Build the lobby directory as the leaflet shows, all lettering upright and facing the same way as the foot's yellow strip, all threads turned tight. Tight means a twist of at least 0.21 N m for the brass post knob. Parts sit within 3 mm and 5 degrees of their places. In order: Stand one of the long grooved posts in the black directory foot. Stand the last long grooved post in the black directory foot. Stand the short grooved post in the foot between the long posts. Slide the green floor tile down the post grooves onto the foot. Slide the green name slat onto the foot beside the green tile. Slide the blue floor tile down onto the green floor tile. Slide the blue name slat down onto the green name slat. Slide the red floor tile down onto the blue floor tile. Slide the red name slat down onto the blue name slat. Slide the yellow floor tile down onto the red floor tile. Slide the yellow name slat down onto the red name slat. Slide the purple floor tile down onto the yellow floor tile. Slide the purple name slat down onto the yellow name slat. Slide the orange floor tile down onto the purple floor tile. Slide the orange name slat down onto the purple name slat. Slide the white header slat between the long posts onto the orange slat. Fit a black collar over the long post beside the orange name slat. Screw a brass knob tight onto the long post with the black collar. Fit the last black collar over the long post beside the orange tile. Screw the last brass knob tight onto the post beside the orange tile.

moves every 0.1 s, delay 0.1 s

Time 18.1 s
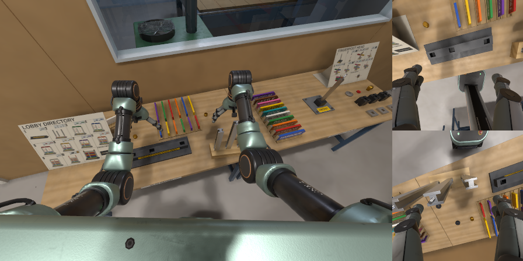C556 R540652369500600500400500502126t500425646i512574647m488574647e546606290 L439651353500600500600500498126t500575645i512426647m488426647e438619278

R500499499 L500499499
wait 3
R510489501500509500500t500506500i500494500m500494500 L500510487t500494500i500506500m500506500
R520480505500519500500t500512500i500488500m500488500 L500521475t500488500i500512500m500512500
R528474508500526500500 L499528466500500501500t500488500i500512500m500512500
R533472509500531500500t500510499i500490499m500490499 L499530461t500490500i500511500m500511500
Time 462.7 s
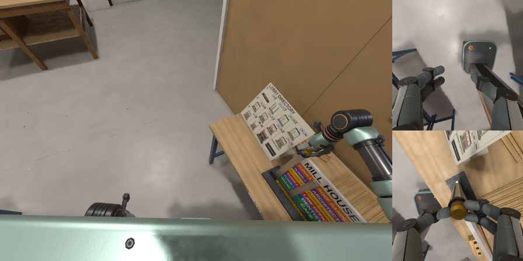C556 R618653322500600500600500495018t500482629i512518631m488517631e621600243 L437675259497600500600503494049t500534646i512468646m488468646e433605181

R498498500500518500500
R499498500500519500500
R499498500501519500500
R499498499501519501500
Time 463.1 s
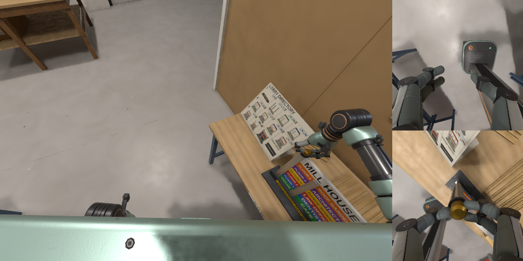C556 R618653323500600500594499467018t500482629i512518631m488517631e620600244 L437675259497600500600503494049t500534646i512468646m488468646e433605181

R499498499500518501500
R499498500500514500500
R499498500500509500500
R499498500500507500500
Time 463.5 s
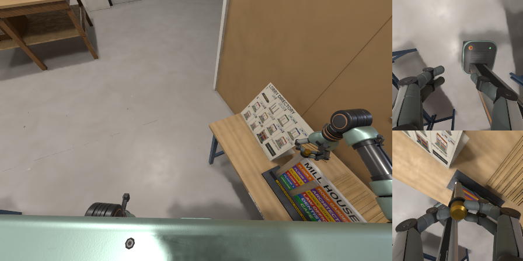C556 R618653323500600500584500447018t500482629i512518631m488517631e620600244 L437675260497600500600503494049t500534646i512468646m488468646e433605181

R499498499500507500500
R499499499500498500500
hold
hold
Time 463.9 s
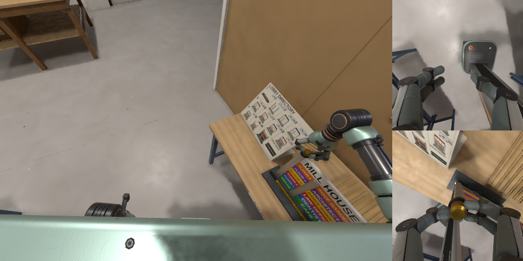C556 R619653323500600500584499445018t500482629i512518631m488517631e620600244 L437675260497600500600503494049t500534646i512468646m488468646e433605181

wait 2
Rt500511494i500489495m500490495
Rt500503499i500497499m500497499
Rt500499500i500501500m500501500
Rt500497500i500503500m500503500
Rt500496500i500504500m500504500
Rt500495500i500505500m500506500
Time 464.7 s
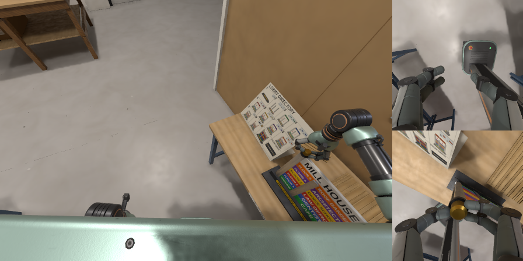C556 R618653323500600500584500445021t500480630i512519632m488518631e620600244 L437675260497600500600503494049t500534646i512468646m488468646e433605181

Rt500494500i500507500m500508500
R499498499i500505499m500506500
hold
hold
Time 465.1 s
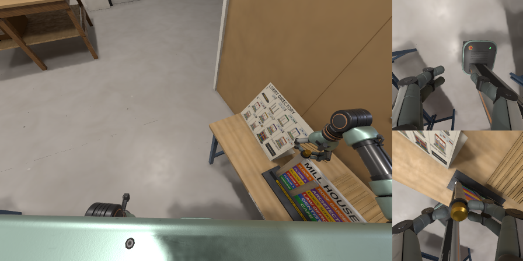C556 R618653323500600500584500445034t500474630i512526631m488525631e620600244 L437675260497600500600503494049t500534646i512468646m488468646e433605181

hold
Rm500500499
Ri500499500
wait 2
R499496499
R499490499
R499477499
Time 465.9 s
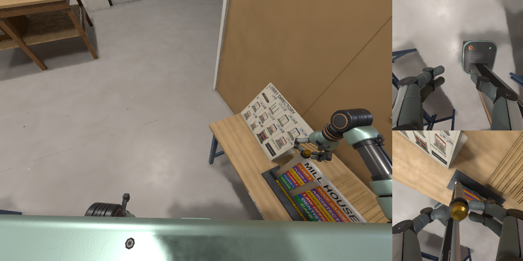C556 R618653323500600500584500445036t500473630i512526631m488526630e621600244 L437675259497600500600503494049t500534646i512468646m488468646e433605181

R496463497501499497500t500494500i500506500m500506500
R489454491503497492500t500491506i500515512m500514512
R484448486504495488500t500486513i500514514m500513514
R481447483505494486500t500487513i500509511
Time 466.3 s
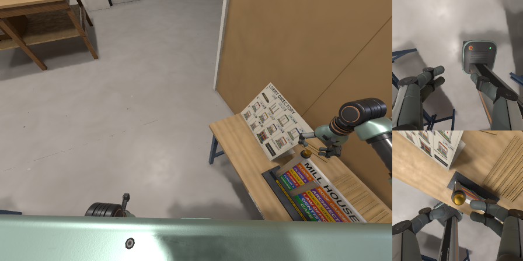C556 R616638321506600502585496447045t500469631i512531633m488531633e627590242 L437675259497600500600503494049t500534646i512468646m488468646e433605181

R481453484505494487500i500505505m500505506
R485462487504495490500
R491474491502497493500t500498502m500502501
R496487496t500501500
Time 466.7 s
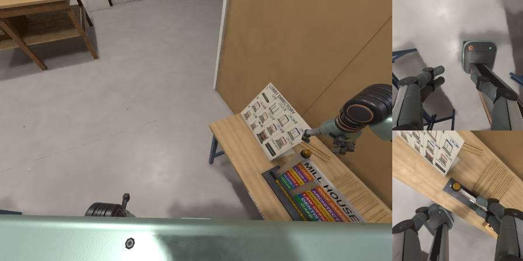C556 R610618315525596511587483453069t500456644i512542645m488542645e636572242 L437675260497600500600503494049t500534646i512468646m488468646e433605181

Rt500501500
hold
hold
hold
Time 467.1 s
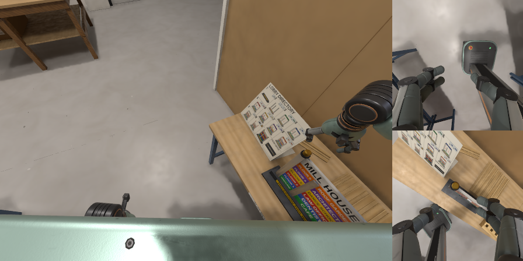C556 R609615314527596511587481454070t500456645i512543645m488543645e636572242 L437675259497600500600503494049t500534646i512468646m488468646e433605181

hold
hold
hold
hold
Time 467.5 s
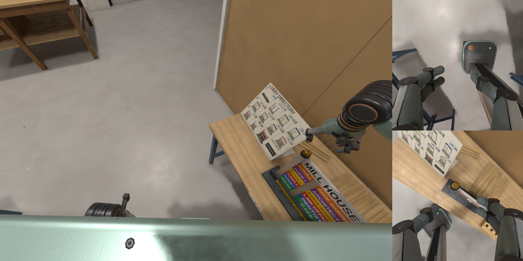C556 R609615314527596511587481454069t500456645i512543645m488543645e636572242 L437675260497600500600503494049t500534646i512468646m488468646e433605181

hold
hold
hold
hold
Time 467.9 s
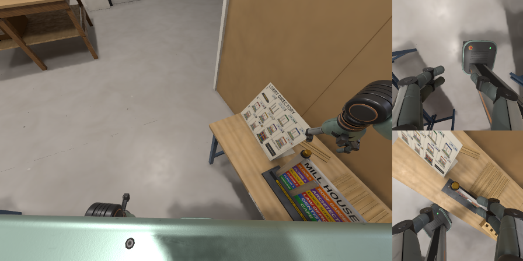C556 R609615314527596511587481454069t500456645i512543645m488543645e636572242 L437675260497600500600503494049t500534646i512468646m488468646e433605181

hold
hold
hold
hold
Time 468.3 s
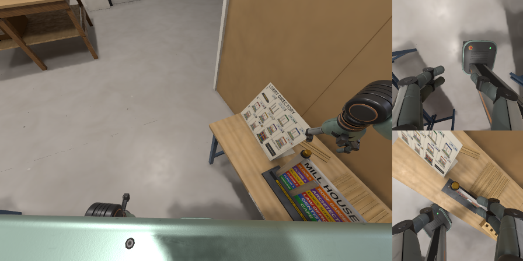C556 R609615314527596511587481454069t500456645i512543645m488543645e636572242 L437675260497600500600503494049t500534646i512468646m488468646e433605181

done
